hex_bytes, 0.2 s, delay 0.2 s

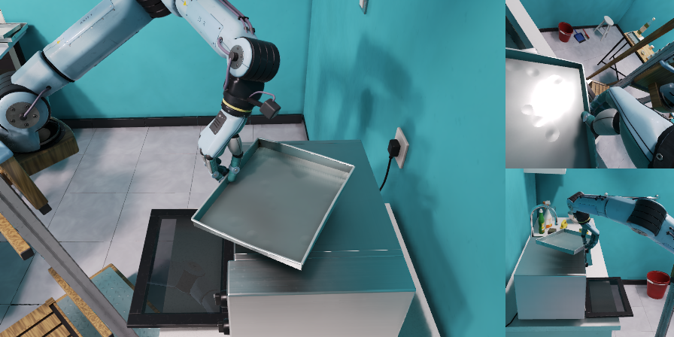R -48 572 664, 22 97 6, -87 23 -43, 0, tips 25 52 120, 19 63 125, 5 45 122, -13 54 122, -27 56 109. Camera 893, -1 64 77, 100 1 0

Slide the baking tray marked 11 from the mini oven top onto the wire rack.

8067FC7FD800800800FF37FF7F880E7FC7E47F8800800800800800800800800800
